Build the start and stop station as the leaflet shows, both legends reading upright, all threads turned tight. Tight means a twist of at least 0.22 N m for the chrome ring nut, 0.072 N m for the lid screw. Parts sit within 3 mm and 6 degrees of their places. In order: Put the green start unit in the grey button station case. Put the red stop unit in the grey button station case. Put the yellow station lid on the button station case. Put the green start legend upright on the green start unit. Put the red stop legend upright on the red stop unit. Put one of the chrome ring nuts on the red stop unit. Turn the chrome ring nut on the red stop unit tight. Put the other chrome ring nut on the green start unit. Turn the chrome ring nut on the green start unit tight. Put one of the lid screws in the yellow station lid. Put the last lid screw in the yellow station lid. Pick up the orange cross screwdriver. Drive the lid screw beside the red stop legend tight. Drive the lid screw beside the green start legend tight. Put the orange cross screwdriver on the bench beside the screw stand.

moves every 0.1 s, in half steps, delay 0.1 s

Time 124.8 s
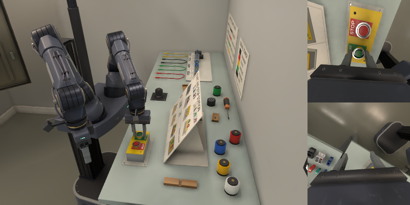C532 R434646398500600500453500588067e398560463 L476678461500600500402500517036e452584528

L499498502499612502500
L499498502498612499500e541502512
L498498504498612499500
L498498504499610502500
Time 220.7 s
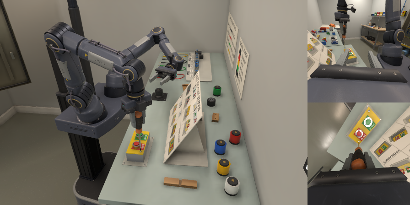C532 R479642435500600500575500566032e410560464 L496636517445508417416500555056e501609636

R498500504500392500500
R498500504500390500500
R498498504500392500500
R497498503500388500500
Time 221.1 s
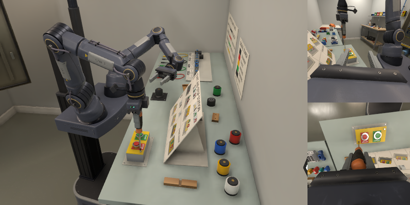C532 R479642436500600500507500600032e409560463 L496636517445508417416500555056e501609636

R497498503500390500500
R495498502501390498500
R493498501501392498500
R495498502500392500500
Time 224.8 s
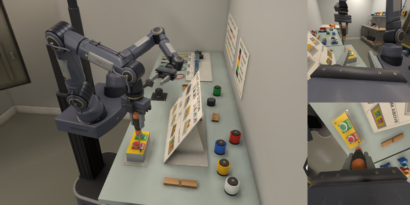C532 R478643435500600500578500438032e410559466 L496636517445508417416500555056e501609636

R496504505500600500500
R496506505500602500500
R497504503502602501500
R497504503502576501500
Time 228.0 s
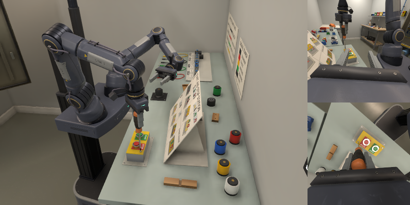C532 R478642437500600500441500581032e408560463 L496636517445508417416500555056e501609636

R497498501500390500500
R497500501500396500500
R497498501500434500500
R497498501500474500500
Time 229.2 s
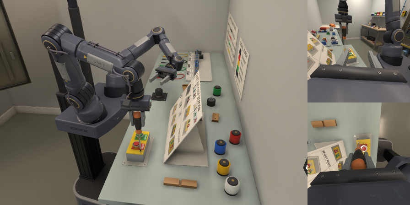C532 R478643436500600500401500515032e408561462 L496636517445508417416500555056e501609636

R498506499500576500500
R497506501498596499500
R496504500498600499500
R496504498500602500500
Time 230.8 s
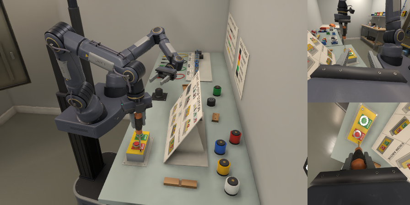C532 R479643435500600499595500532032e410560464 L496636517445508417416500555056e501609636

R493504501502600501500
R494506499504602502500
R497506503501602503500
R497504503501602503500
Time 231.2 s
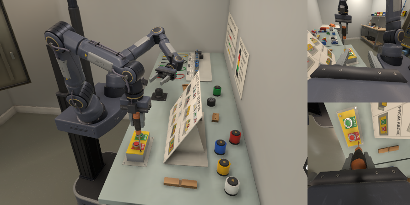C532 R478643435500600500593499463032e410559465 L496636517445508417416500555056e501609636

R497504503501602503500
R495504502502600501500
R496506505500602500500
R496506505500600500500
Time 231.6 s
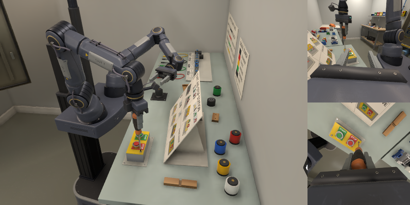C532 R478643435500600500545500411032e411559466 L496636517445508417416500555056e501609636

R497506503502600501500
R497506501502576501500
R497504501502540501500
hold
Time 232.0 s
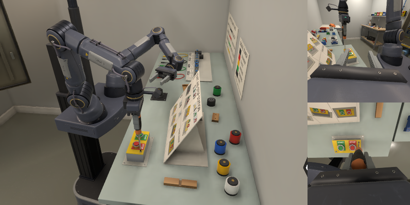C532 R478643436500600500488500401032e411559468 L496636517445508417416500555056e501609636

hold
R497498501500500500500
R497494501
R497490503500492500500
R498490504500456500500
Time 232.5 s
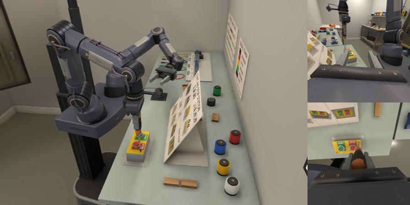C532 R478643436500600500486500401032e411559468 L496636517445508417416500555056e501609636

R499494502500416500500
R498498499500396500500
R498498499500392500500
R497498497503390499500
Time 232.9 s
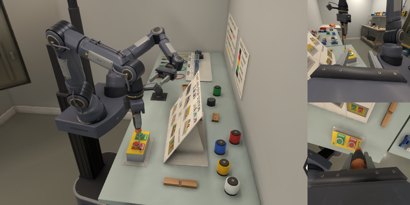C532 R478642436499600500534500406032e410559467 L496636517445508417416500555056e501609636

R499498497503390499500
R500500500500390500500
R500498504498390499500
R499498502500388500500
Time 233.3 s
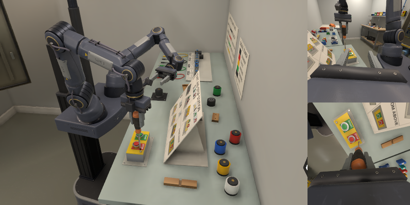C532 R478642436499600500590501457032e410559466 L496636517445508417416500555056e501609636

R499498502500390500500
R500500500500390500500
R499498502500390500500
R497498501500388500500
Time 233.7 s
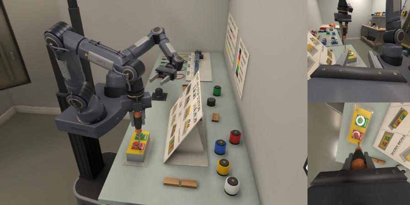C532 R478642436500600499594501534032e409559465 L496636517445508417416500555056e501609636

R499498502500388500500
R499498502500390500500
R500498500502390501500
R500498500502392501500
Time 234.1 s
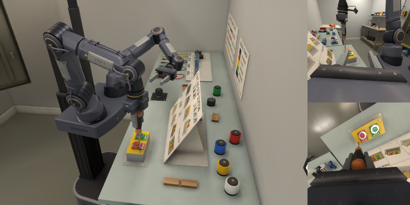C532 R478642436500600499541501591032e409560464 L496636517445508417416500555056e501609636

R497500503500390500500
R495498502501390498500
R495498502501390498500
R499498502500390500500
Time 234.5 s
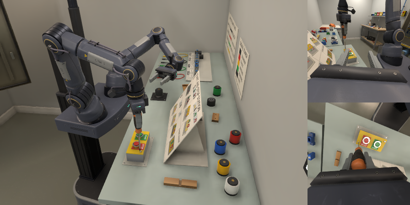C532 R478642436500600500465500594032e408560463 L496636517445508417416500555056e501609636

R499500502500390500500
R497498501500390500500
R494498499501398498500
R496498500501434498500
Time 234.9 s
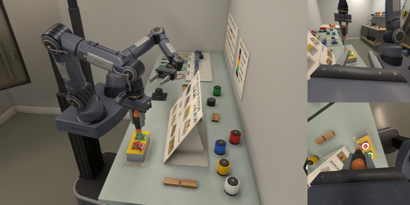C532 R478642436500600500409500542032e408560462 L496636517445508417416500555056e501609636

R497498501500472500500
hold
hold
R498500499
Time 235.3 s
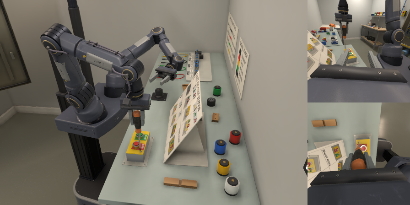C532 R478642436500600500401500513032e407560462 L496636517445508417416500555056e501609636

R498506499
R498512499
R498510499
R498508499500506500500
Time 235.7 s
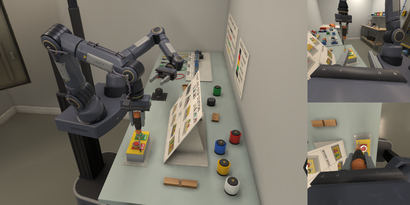C532 R478643436500600500401500513032e408561462 L496636517445508417416500555056e501609636

R498508499500540500500
R497506501498574499500
R497506501498592499500
R496504498500598500500
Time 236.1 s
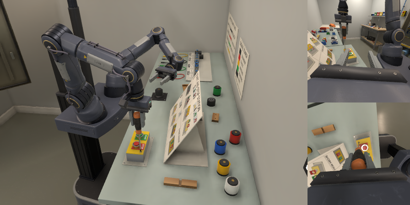C532 R478643436501600500408500538032e408560462 L496636517445508417416500555056e501609636

R496504498500598500500
R498504499499600502500
R498504499499600502500
R498504499499598502500
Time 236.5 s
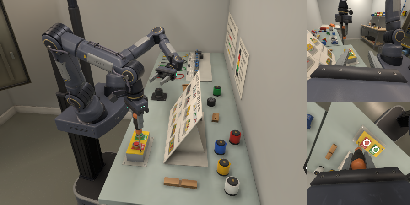C532 R478643436501600500454501589032e408560463 L496636517445508417416500555056e501609636

R495506497500600500500
R496506498499600502500
R496504500499598502500
R496504500499598502500
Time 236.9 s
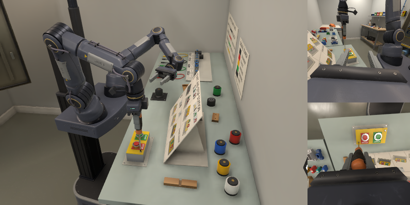C532 R479643436501600500521500598032e409560464 L496636517445508417416500555056e501609636

R494506499500600500500
R495506497502598501500
R496504498501598503500
R496504500501598503500
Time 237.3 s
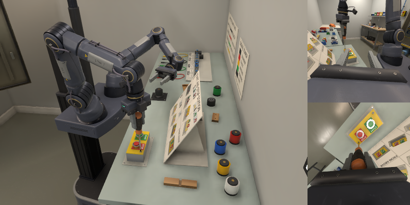C532 R478643436501600499579500562032e409560464 L496636517445508417416500555056e501609636

R495506502499598502500
R493506501500598500500
R494506499502598501500
R495504502502598501500
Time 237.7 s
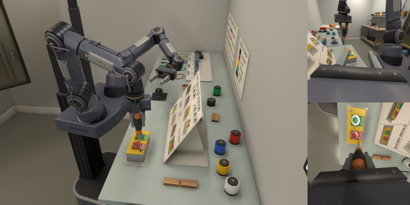C532 R478643435500600499600500497032e410559465 L496636517445508417416500555056e501609636

R497504503501598503500
R497504501501598503500
R495506502502598501500
R496506505500600500500
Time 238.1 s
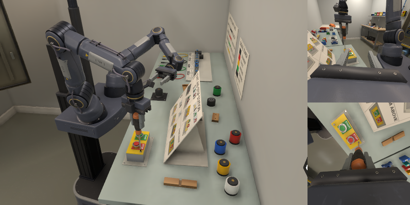C532 R478643435500600500576500434032e411559466 L496636517445508417416500555056e501609636

R496504505500598500500
R497504501502600501500
R497506501502600501500
R498506504500580500500
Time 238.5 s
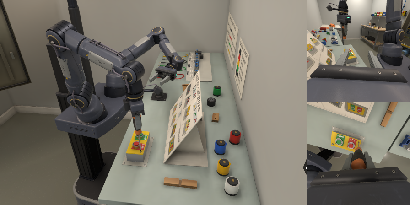C532 R478643436500600500515500401032e411559467 L496636517445508417416500555056e501609636

R498506504500546500500
R497506501
hold
hold
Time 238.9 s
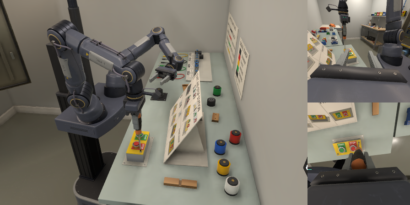C532 R478643436500600500479500402032e412559468 L496636517445508417416500555056e501609636

R498494499
R499490502500494500500
R499490502500458500500
R497494503500416500500
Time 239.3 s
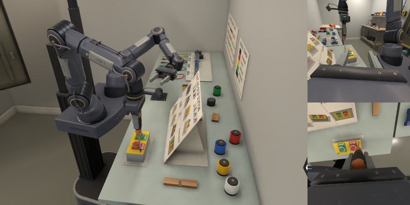C532 R478643436500600500483500401032e411559468 L496636517445508417416500555056e501609636

R494498499501394498500
R496498498501392498500
R500498500500392500500
R500498500500392500500
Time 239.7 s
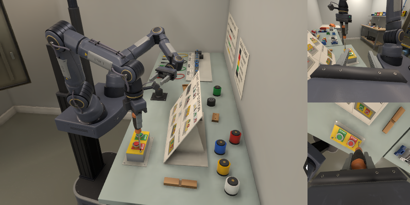C532 R478642436500600500554500416032e410559467 L496636517445508417416500555056e501609636

R499498502500392500500
R497498501500390500500
R497498501500390500500
R498500499500392500500
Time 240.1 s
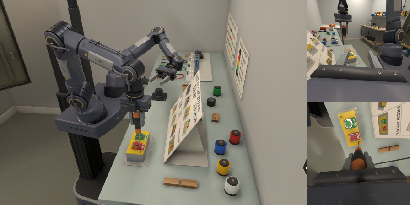C532 R478642436499600500597500478032e410559466 L496636517445508417416500555056e501609636

R500500500500388500500
R499498502500390500500
R499498502500390500500
R497498501500390500500
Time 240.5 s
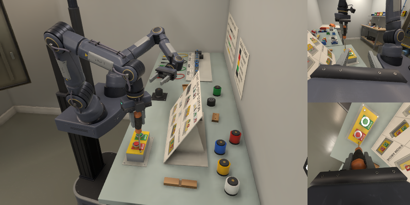C532 R478642436500600499585501553032e409559465 L496636517445508417416500555056e501609636

R497498501500390500500
R499498502500392500500
R497498501500390500500
R497498501500392500500
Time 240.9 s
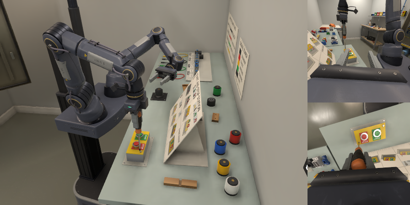C532 R478642436500600499521501598032e409560464 L496636517445508417416500555056e501609636

R497498503500390500500
R498500504500392500500
R499500502500390500500
R497498501500388500500
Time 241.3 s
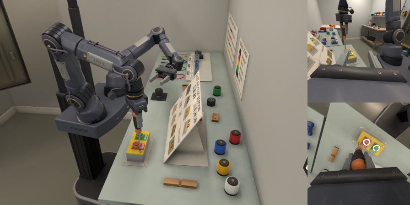C532 R478642436500600499446501584032e408560463 L496636517445508417416500555056e501609636

R497498501500392500500
R497498501500396500500
R498500499500434500500
R498498499500472500500
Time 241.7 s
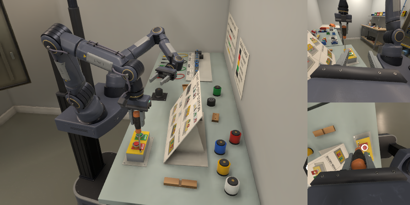C532 R478642436500600500403500526032e407560462 L496636517445508417416500555056e501609636

hold
R497498501
hold
R497504501
R497510501
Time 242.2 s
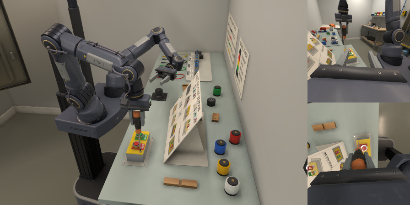C532 R478642436500600500402500521032e407560462 L496636517445508417416500555056e501609636

R497512501
R496508500500508500500
R496508500500540500500
R497506501500576500500
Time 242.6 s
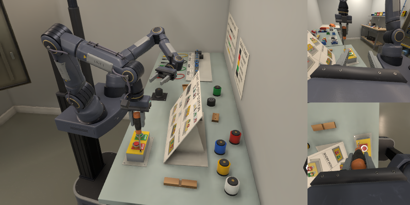C532 R478643436501600500403501523032e408560462 L496636517445508417416500555056e501609636

R501506498501594503500
R501506498501598503500
R496504498500600500500
R496504500498602499500
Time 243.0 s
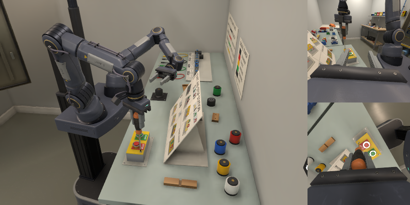C532 R479643436500600500432500573032e409560462 L496636517445508417416500555056e501609636

R498504499499600502500
R498504499499600502500
R498504499499598502500
R495504497500600500500
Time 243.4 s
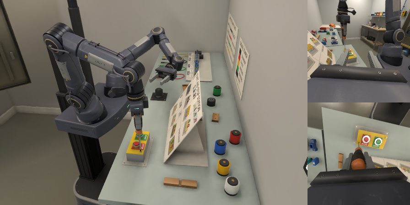C532 R479644436500600500496500600032e409560463 L496636517445508417416500555056e501609636

R498504499499594502500
R498504499499582502500
R498506499499570502500
R495506497500568500500
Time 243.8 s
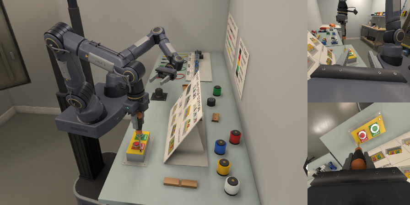C532 R479644436500600499557501582032e410560464 L496636517445508417416500555056e501609636

R495504497500568500500
R498504499499568502500
R496504500499566502500
R497506501499566502500
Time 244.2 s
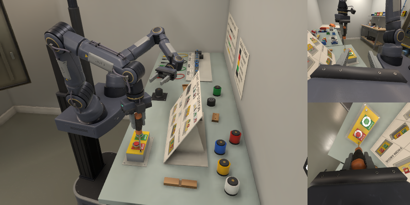C532 R479644435500600500589500546032e410560465 L496636517445508417416500555056e501609636

R494506499500560500500
R498498499500486500500
hold
hold
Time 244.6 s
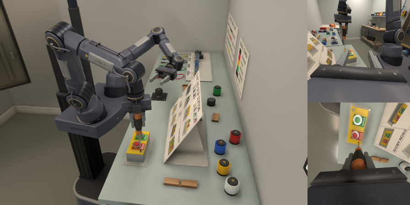C532 R478644435500600500598500522032e410560465 L496636517445508417416500555056e501609636

R497500501
hold
R498500499500504500500
R498502499500520500500
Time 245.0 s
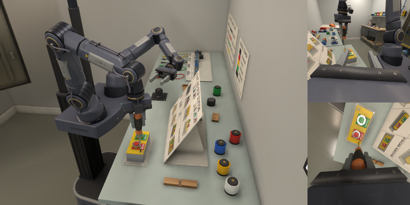C532 R478643435500600500595500530032e410560465 L496636517445508417416500555056e501609636

R498502499500534500500
R497502503498526499500
hold
hold
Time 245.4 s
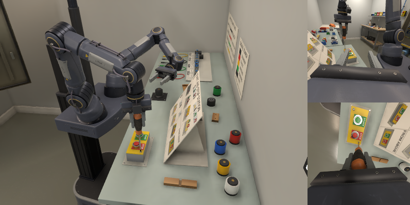C532 R478644435500600500599500515032e410559465 L496636517445508417416500555056e501609636

hold
R499502502500498500500
R499500502500494500500
R499492502500494500500
R499480502500492500500
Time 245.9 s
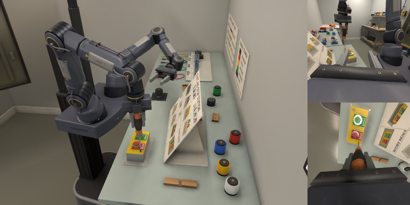C532 R478644436500600499599500516032e410559465 L496636517445508417416500555056e501609636

R496470509500474500500
R492468516501450498500
R490474522501428498500
R491484524500416500500
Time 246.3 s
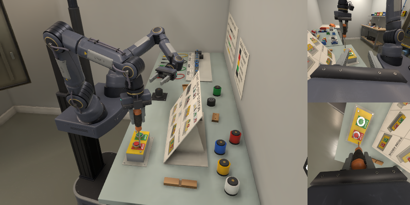C532 R478639437500600500594500535032e408559466 L496636517445508417416500555056e501609636

R493490525500408500500
R494492523500408500500
R492492523500408500500
R491494524500406500500
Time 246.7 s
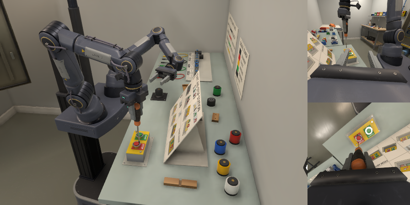C532 R477636442501600500556500583032e404559466 L496636517445508417416500555056e501609636

R493494525500406500500
R493496525500408500500
R493496525500408500500
R493496525500408500500
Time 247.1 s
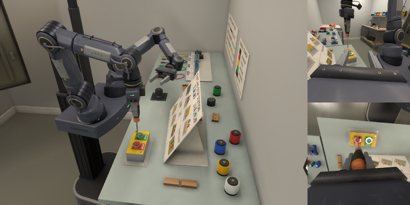C532 R476636447500600500491500600032e402559467 L496636517445508417416500555056e501609636

R493496525500408500500
R493496525500408500500
R493498525500408500500
R493498525500406500500
